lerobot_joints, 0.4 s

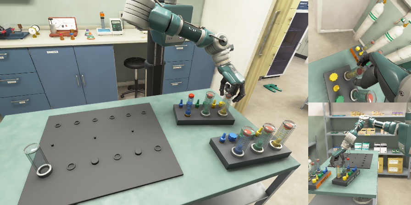R joints 105 29 -115 105 60 -53 73, 575 6 142, 1 0 -100, 96 28 1, 42, tips 15 18 125, 23 75 126, 6 76 126, -10 40 66, -21 39 59. Torso joints 732. Base. Camera 952 -562 501, -72 39 -57, 45 89 4
{"j1.pos": 104.8, "j2.pos": 29.4, "j3.pos": -114.5, "j4.pos": 104.6, "j5.pos": 60.4, "j6.pos": -53.4, "j7.pos": 73.1, "grip.pos": 44, "thumb_x.pos": 15.0, "thumb_y.pos": 18.2, "thumb_z.pos": 124.5, "index_x.pos": 23.4, "index_y.pos": 75.2, "index_z.pos": 125.8, "middle_x.pos": 5.8, "middle_y.pos": 75.8, "middle_z.pos": 125.8, "ring_x.pos": -9.6, "ring_y.pos": 40.1, "ring_z.pos": 65.7, "little_x.pos": -21.0, "little_y.pos": 38.6, "little_z.pos": 59.1, "t1.pos": 731.5, "forward.pos": 0.0, "left.pos": 0.0, "turn_left.pos": 0.0}

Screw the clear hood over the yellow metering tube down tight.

{"j1.pos": 104.6, "j2.pos": 29.2, "j3.pos": -114.3, "j4.pos": 104.6, "j5.pos": 60.0, "j6.pos": -54.5, "j7.pos": 74.9, "grip.pos": 30, "thumb_x.pos": 15.1, "thumb_y.pos": 24.3, "thumb_z.pos": 124.5, "index_x.pos": 23.4, "index_y.pos": 66.6, "index_z.pos": 125.9, "middle_x.pos": 6.1, "middle_y.pos": 68.3, "middle_z.pos": 125.8, "ring_x.pos": -9.6, "ring_y.pos": 40.1, "ring_z.pos": 65.8, "little_x.pos": -20.8, "little_y.pos": 38.6, "little_z.pos": 59.1, "t1.pos": 731.5, "forward.pos": 0.0, "left.pos": 0.0, "turn_left.pos": 0.0}
